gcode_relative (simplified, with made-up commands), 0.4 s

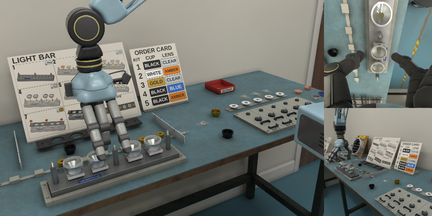R 459 597 928, -2 1 -100, -99 -15 2, 64, tips 0 -45 176, 30 124 157, 0 43 178, -30 124 157. Base. Camera -289 663 1308, 88 -28 -39, -32 -95 -4

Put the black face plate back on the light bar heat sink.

G91 G1 X7.8 Y-14.5 Z8.0 A0.0 B0.0 C0.0 S64.5
